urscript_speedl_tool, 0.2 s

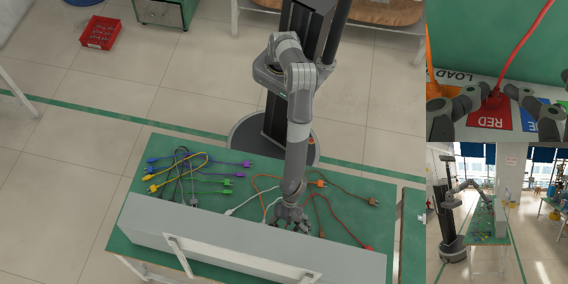R 218 1607 469, -4 93 -37, 99 0 -11, 19, tips 0 -23 174, 30 101 173, 0 20 177, -30 102 173. Base. Camera 2471, -4 87 49, 100 5 0

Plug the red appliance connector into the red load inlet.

speedl(in_tool([0.003, 0.000, -0.003, 0.00, 0.00, 0.00]), a=5)
rq_move(221)
set_thumb([0.000, 0.002, 0.006])
set_index([0.000, 0.048, -0.037])
set_middle([0.000, -0.008, 0.003])
set_ring([0.000, 0.058, -0.041])
set_base([0.000, 0.000, 0.00])
